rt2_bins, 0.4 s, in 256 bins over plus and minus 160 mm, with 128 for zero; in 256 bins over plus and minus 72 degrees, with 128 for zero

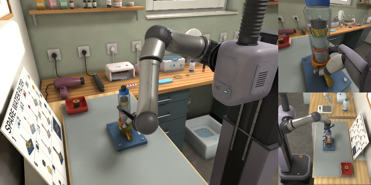R 460 -122 72, 47 -58 -67, -77 -63 1, 55, tips 13 5 105, 20 73 106, 5 73 105, -8 35 47. Base. Camera 652 501 533, -33 -83 -45, -93 37 -1

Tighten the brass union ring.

0 129 126 128 128 127 195 28 128 122 128 128 134 128 128 135 128 128 128 132 128 128 128
